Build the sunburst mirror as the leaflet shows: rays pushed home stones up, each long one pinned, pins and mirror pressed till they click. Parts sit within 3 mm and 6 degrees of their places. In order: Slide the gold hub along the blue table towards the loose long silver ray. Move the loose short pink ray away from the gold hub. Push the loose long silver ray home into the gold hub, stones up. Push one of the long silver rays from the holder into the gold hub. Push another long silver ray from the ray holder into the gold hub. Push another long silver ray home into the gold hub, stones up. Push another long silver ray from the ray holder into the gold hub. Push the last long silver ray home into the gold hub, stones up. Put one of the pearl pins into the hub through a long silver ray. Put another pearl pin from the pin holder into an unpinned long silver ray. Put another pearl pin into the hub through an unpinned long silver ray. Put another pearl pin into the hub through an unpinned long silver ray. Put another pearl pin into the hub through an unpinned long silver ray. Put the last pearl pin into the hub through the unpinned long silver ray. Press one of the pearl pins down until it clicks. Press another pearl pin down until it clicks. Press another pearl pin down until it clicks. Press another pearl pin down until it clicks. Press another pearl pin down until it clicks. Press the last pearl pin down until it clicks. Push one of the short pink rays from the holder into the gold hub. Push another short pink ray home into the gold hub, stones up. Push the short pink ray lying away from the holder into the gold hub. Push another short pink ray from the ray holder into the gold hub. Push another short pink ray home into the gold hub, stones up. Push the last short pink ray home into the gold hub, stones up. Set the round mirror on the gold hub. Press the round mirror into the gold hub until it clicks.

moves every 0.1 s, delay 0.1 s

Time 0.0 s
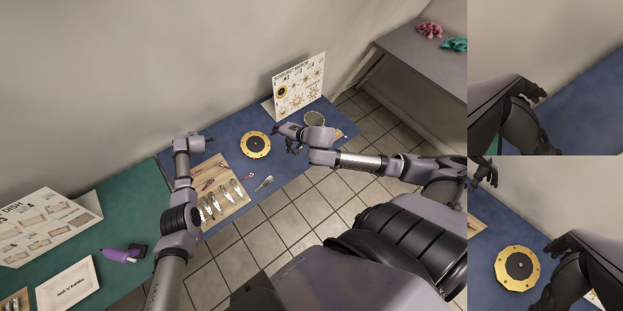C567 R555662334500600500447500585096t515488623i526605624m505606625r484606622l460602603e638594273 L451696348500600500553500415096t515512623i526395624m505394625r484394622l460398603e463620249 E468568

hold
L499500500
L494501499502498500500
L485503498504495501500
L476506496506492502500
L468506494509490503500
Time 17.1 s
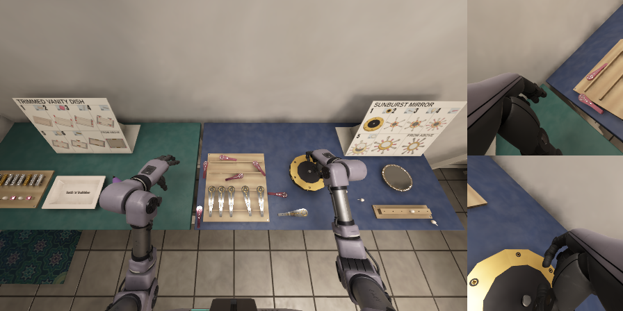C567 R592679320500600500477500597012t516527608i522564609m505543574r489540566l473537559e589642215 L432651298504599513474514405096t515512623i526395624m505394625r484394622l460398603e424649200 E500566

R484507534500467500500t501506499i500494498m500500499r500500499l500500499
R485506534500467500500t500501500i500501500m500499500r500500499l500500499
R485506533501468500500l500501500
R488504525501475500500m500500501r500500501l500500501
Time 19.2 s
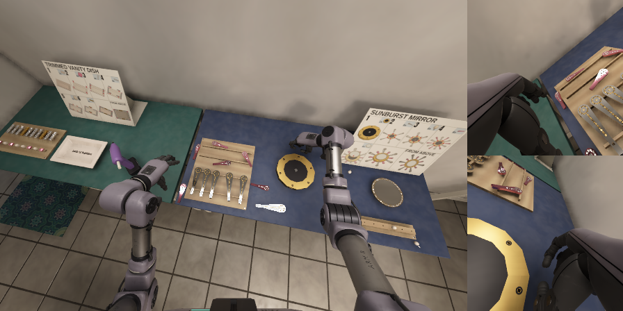C566 R590684347500600500417500556011t516528608i523565609m505543574r489540566l473538560e590631259 L441652298504599513477514404096t515512623i526395624m505394625r484394622l460398603e436650200 E500566

B488472519
B492483512
hold
hold
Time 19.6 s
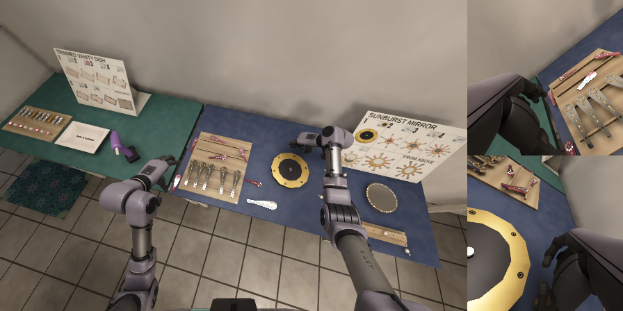C566 R584689343500600500418500558011t516528608i523565609m505543574r489540566l473538560e581636255 L434657297504599513475514404096t515512623i526395624m505394625r484394622l460398603e427655200 E500566

hold
hold
hold
hold
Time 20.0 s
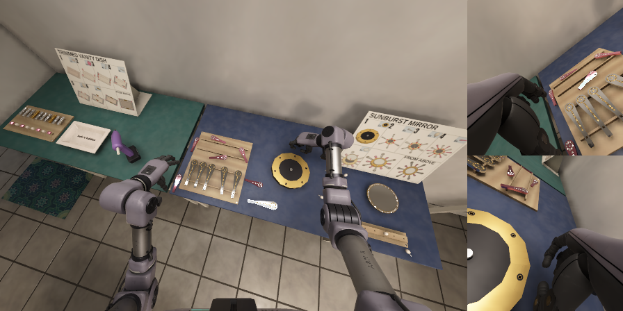C566 R583689343500600500418500558011t516528608i523565609m505543574r489540566l473538560e581636255 L433657298504599513474514404096t515512623i526395624m505394625r484394622l460398603e426655201 E500566

R500508500
R501516500
R502522499
R502523499
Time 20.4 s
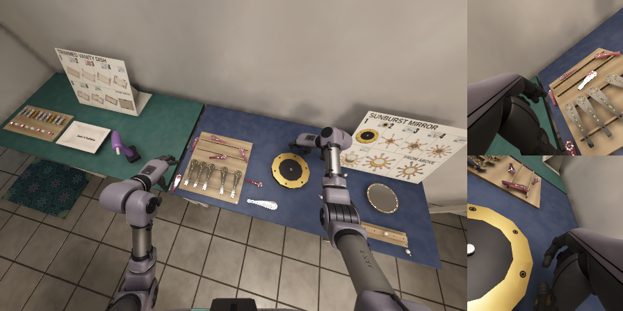C566 R583693343500600500418500558011t516528608i523565609m505543574r489540566l473538560e581635256 L433657298504599513474514404096t515512623i526395624m505394625r484394622l460398603e426655201 E500566

R500516497
R497507495
R496502492
R496501491
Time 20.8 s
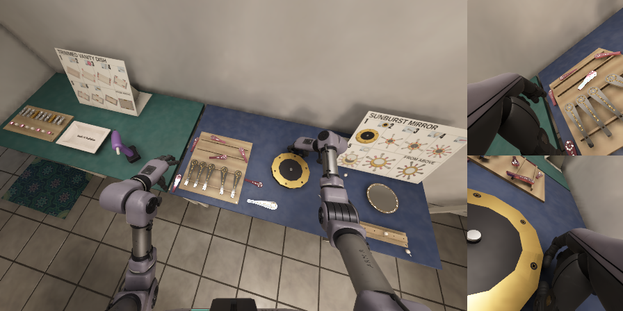C566 R583700342500600500418500558011t516528608i523565609m505543574r489540566l473538560e580636256 L433657298504599513474514404096t515512623i526395624m505394625r484394622l460398603e426655201 E500566

R496501490
R495501488
R494501487t502500500
R494501488i500499500
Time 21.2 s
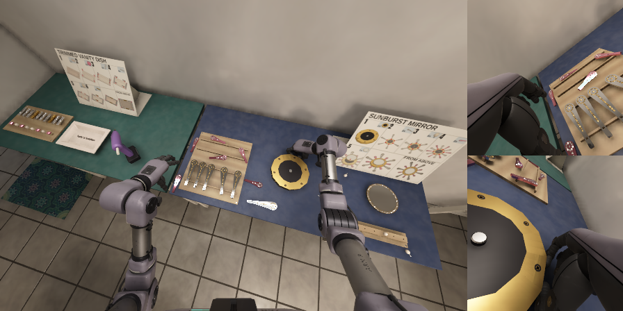C566 R582700339500600501418500558011t514528608i523565609m505543574r489540566l473538560e580639251 L433657298504599513474514404096t515512623i526395624m505394625r484394622l460398603e426655200 E500566

R494501488
R494501488t503500500
R494501488
R494502488t503501500
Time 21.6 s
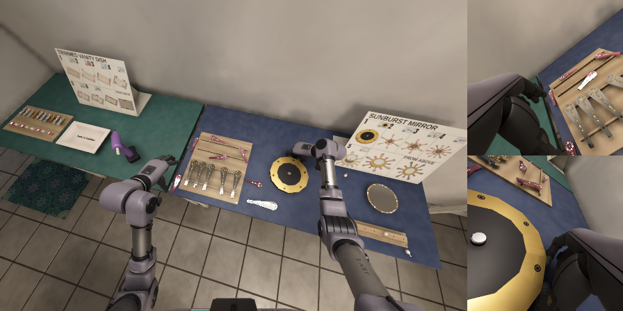C566 R580700335500600501418500558011t514528609i522565610m505543574r489540566l473538560e580642246 L433657298504599513474514404096t515512623i526395624m505394625r484394622l460398603e426655200 E500566

R494502488t503501500
R494502487
R494502487
R494502487
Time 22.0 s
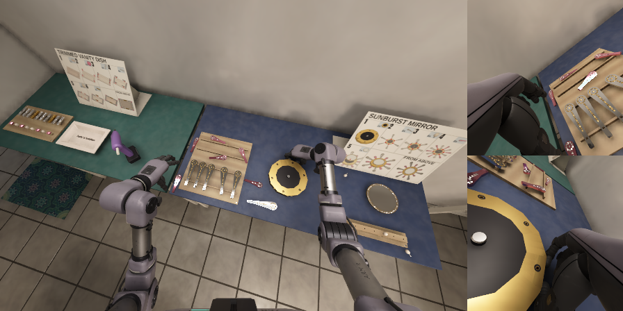C566 R579700331500600501418500558011t515528609i522565610m505543574r489540566l473538560e580644241 L433657298504599513474514404096t515512623i526395624m505394625r484394622l460398603e426655200 E500566

R494502487t504500499
R494501487
R494501488
R494502488t503500500
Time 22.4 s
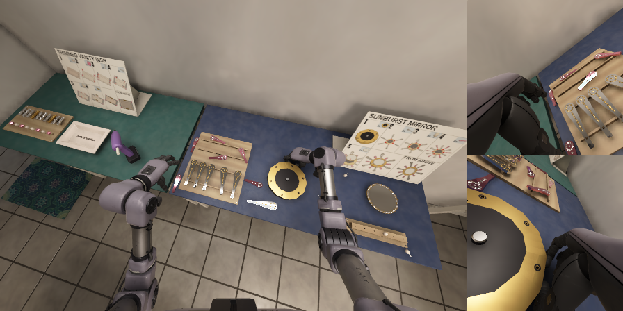C566 R577700327500600501418500558011t516528608i522564610m505543574r489540566l473538560e581646237 L433657298504599513474514404096t515512623i526395624m505394625r484394622l460398603e426655200 E500566

R494501489
R494501489
hold
hold
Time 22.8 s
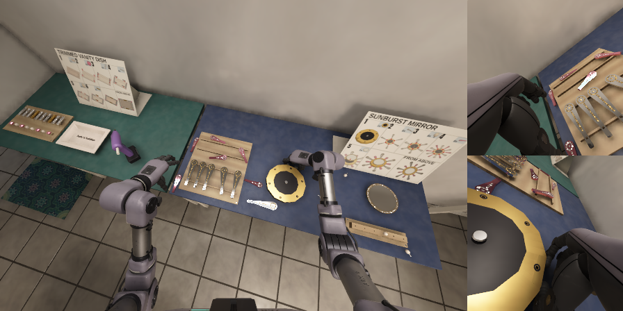C566 R575700323500600501418500558011t516528608i522564610m505543574r489540566l473538560e581648233 L433657298504599513474514404096t515512623i526395624m505394625r484394622l460398603e426655200 E500566

R498501497
hold
Rt501501500
R501501503
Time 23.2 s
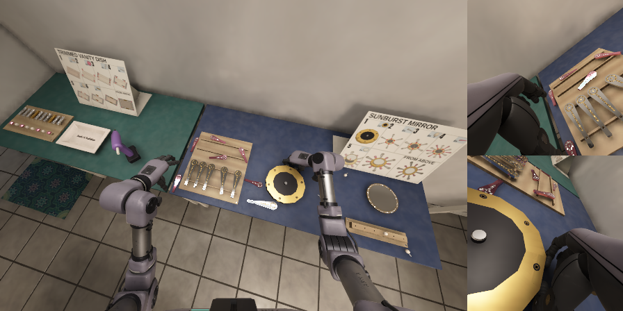C566 R575700323500600500418500558011t517528608i522564609m505543574r489540566l473538560e581648232 L433657298504599513474514404096t515512623i526395624m505394625r484394622l460398603e426655201 E500566

R503499509
R503489509t499500500
R502478505
R502475501t498499500
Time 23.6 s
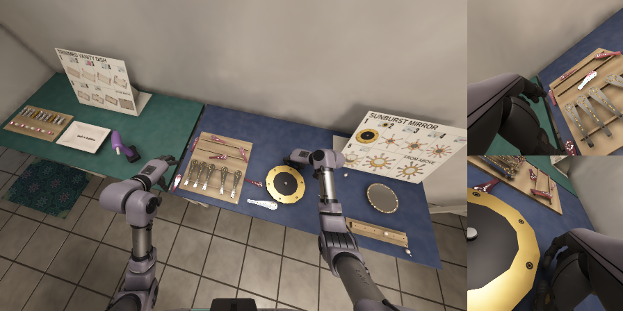C566 R576698325500600500418500558010t517529608i522564609m505543574r489540566l473538560e581647235 L433657298504599513474514404096t515512623i526395624m505394625r484394622l460398603e426655201 E500566

R501477500
R500486500
hold
hold
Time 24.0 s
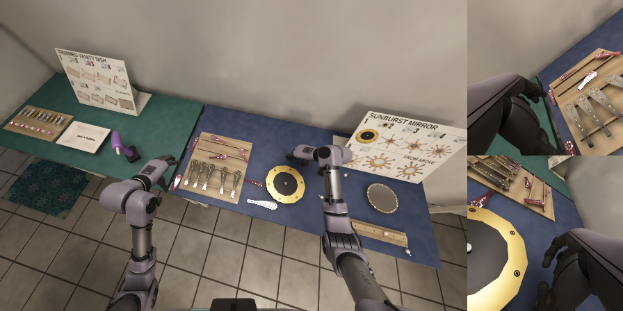C566 R576689325500600500418500558011t515528608i522564609m505543574r489540566l473538560e583646235 L433657298504599513474514404096t515512623i526395624m505394625r484394622l460398603e426655201 E500566

hold
R500493500t500499500i500501500
R500487498500502500500t500496500i500505500
R502489492501508501500t500492501i501508500
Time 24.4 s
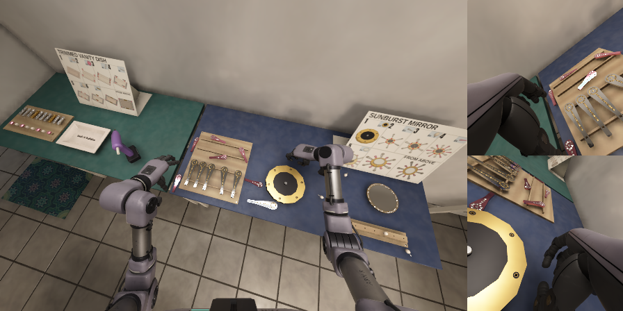C566 R576687325500600500419500558012t515527608i523565609m505543574r489540566l473538560e584646235 L433657298504599513474514404096t515512623i526395624m505394625r484394622l460398603e426655201 E500566

R504496483502516503500i501507500
R506502472504526504500t500496500
R507504466505534504500
R506504464506535504500
